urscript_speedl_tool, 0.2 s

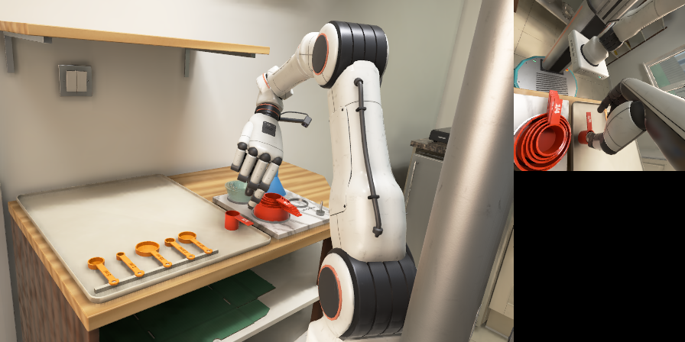R 19 346 908, -28 96 -4, 11 -1 -99, 35, tips 22 28 176, 21 106 178, 9 62 105, -14 57 94, -31 56 84. Base. Camera 1328, 3 30 95, 100 -9 0

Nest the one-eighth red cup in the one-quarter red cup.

speedl(in_tool([-0.081, -0.026, 0.031, 0.41, -0.39, 1.07]), a=5)
rq_move(189)
set_thumb([0.000, 0.000, 0.000])
set_index([0.000, 0.000, 0.000])
set_middle([0.000, 0.000, 0.000])
set_ring([0.000, 0.000, 0.000])
set_little([0.000, 0.000, 0.000])
set_base([0.000, 0.000, 0.00])
